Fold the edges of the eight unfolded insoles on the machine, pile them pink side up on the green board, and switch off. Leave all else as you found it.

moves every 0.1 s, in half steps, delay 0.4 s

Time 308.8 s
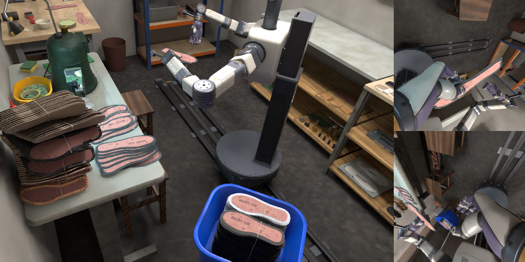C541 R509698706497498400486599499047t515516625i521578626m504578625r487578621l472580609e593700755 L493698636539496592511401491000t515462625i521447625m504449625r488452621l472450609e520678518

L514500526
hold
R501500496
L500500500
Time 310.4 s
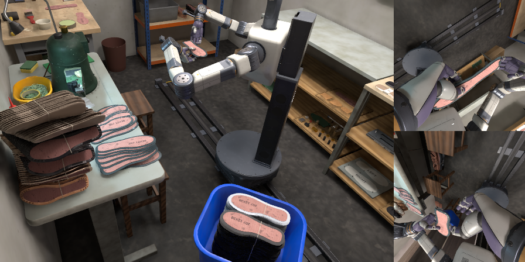C541 R509698706496498400486599499047t515516625i521578626m505578625r487578621l472580609e594700755 L510698660575496566506401487000t515461624i520446625m504448625r487452621l472450609e501687545

hold
Lt499488496r501500500
hold
Rt500503500i500498500m499499500r500499500
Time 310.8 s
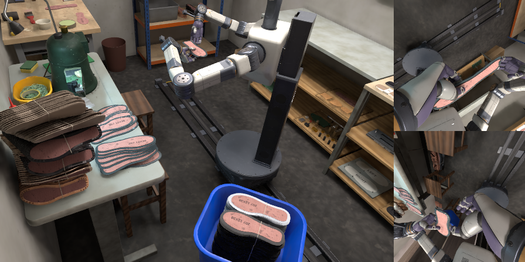C541 R509698706496498400486599499047t515516625i521578626m505578625r487578621l472580609e594700755 L510698660575496566506401487000t515461624i520446625m504448625r487452621l472450609e501687545

R489502494497494497500t500506500i500494500m499495500r500495500l500496500
R474508484494484492500t500506500m500495500
R471510469493482489500t500505500i500493500m500495500r500495500l500496500
R480506455496488492500t500504500i500493500m500495500r500495500l500496500 L498500499
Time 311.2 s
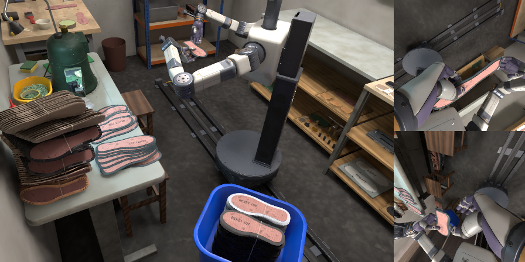C541 R509698706496498400486599499047t515516625i521578626m504578625r487578621l472580609e594700755 L510698660575496566506401487000t515462624i520446625m504449624r488451621l472450609e501687545

R494502449499494497500t500504500i500493500m500495500r500495500l500496500
R502496452500498500500t500504500i500493500m500495500r500495500l500495500
R502498456t500505500i500493500m500495500r500495500l500495500
R503498461t500505500i500493500m500495500r500495500l500495500 Lm501502499r499500500
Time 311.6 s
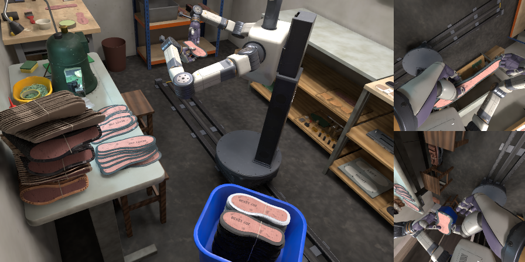C541 R505699703504495400491599495035t515522625i521571626m504573625r487573621l472576609e586700752 L509698660575496566506401487000t515462624i520446625m504449624r488451621l472450609e501687545

R502500471t500505500i500493500m500495500r500495500l500495500
Rt499505500i500493499m500495500r500495500l501494500
Rt499505500i500493499m500495500r500495500l501494500
Rt500505500i500495500m500495500r500495500l500494500
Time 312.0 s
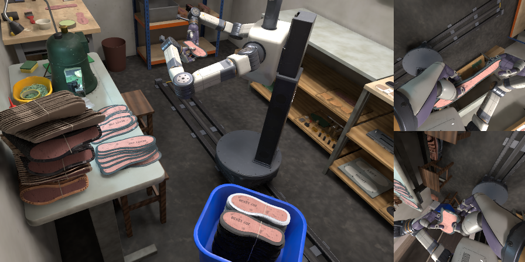C541 R505699693507495400492600494022t515527625i521562626m504566625r487567621l472571609e583701750 L510698660575496566506401487000t515462624i520446625m504449624r488451621l472450609e501687545

Rt500506500i500497500m500495500r500495500l500494500
Rt500504500m500495500r500495500l500494500
Rt500500499i500499499m500495500r500495500l500494500
Rt500504499i500497499m500499500r500492500l500492500
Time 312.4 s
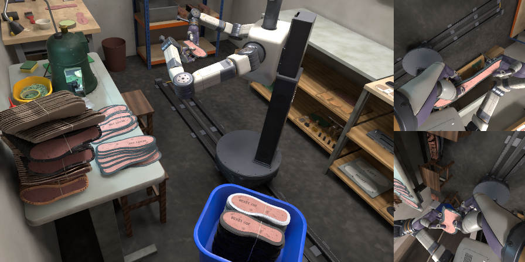C541 R505699690507495400492600494009t515533625i521554625m504560625r487560622l473563609e583702749 L510698660575496566506401487000t515462624i520446625m505448625r487451621l472450609e501687545

Rt501509497i499494498m500500499r500493500l500493500
Rt501514496i499491497m500499498
Rt501515495i499490496
Ri499489496m500498499
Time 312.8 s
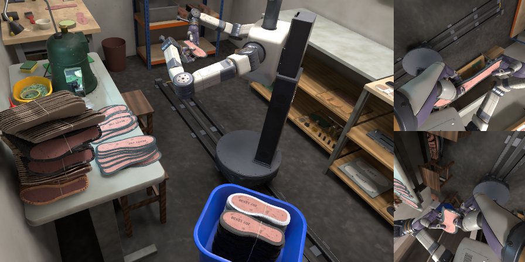C541 R505699690507494400492600494003t515536625i521553626m504554626r487554622l472556610e583702749 L510698660575496566506401487000t515462624i520446625m505448625r487451621l472450609e501687545

hold
Li500507498
hold
hold
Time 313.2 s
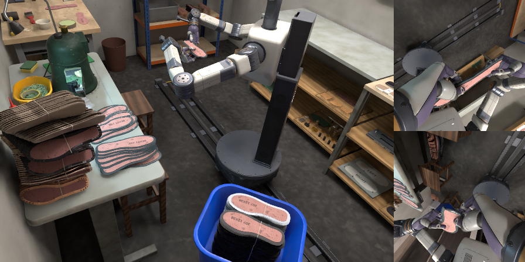C541 R505699690507494400492600494000t515538624i522552626m504554625r487547622l472549610e583702749 L510698660575496566506401487000t515462624i520447625m505448625r487450621l472450609e501687545

hold
hold
hold
Lt500490497i500505498m500502499
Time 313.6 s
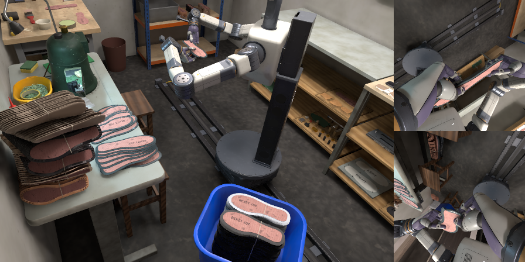C541 R505699690507494400493600494000t515538624i522552626m504554625r487547622l472549610e583702749 L510698660575496566506401487000t515462624i520447625m505448625r487450621l472450609e501687545

Lt500496499i500502500m500501500
Lt500501500i500499500m500499500r500499500l500499500
Lt500503500i500497500m500497500r500497500l500497500
Lt500504500i500495500m500495500r500496500l499495500
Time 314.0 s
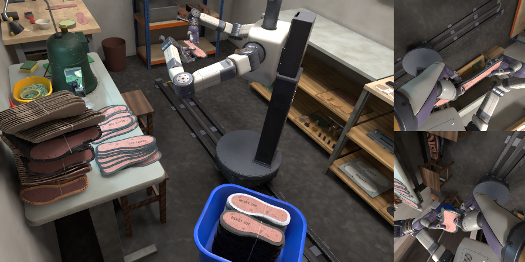C541 R505699690507494400492600494000t515538624i522552626m504554625r487547622l472549610e583702749 L510698660575496566506401487000t515462625i520447625m505448625r487450621l472450609e501687545

Rt503513495m501496498 Lt500514499i500485500m500488500r500481500l499479500
Lt500516499i500481500m500485500
Li500486499m500487500l500485500
Lt500505500i501493500m500490501r500491500l501491500
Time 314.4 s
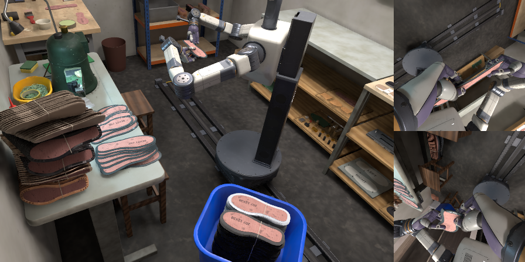C541 R505699690507494400492600494000t514538624i521552626m504555625r487547622l472549610e583702749 L510698660575496566506401487005t515465625i520445626m505446625r487448621l472448609e501687545

Ll501495500
hold
hold
hold
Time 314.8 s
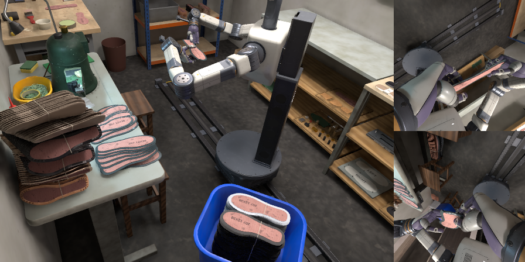C541 R505699690507495400492600494000t514538624i521551626m504554625r487547622l472549610e583702749 L510698660575496566506401487035t515479624i520428625m505431625r487431622l471429609e501687545

hold
L499500497
L481502483
L461502465
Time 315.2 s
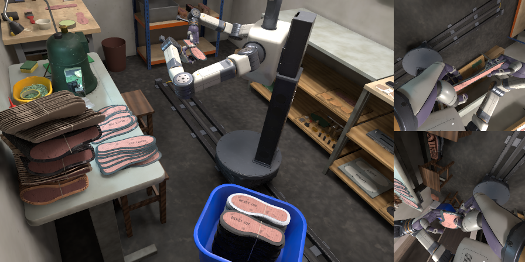C541 R505699690507495400492600494000t514538624i521551626m504554625r487547622l472549610e583702749 L510698660575496566506401487040t515480624i521425626m505426626r487425622l472424609e501687545

L449502451
L450502442
L458502432e518484460
L466502420
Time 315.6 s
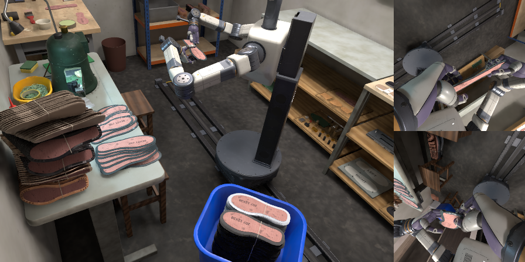C541 R505699690507495400492600494000t514538624i521551626m504554625r487547622l472549610e583702749 L507698658575496566506401487040t515480624i521425626m505426626r487425622l472424609e502687544

Rt504513496 L475500409
L478500399
L477500395
L480500400
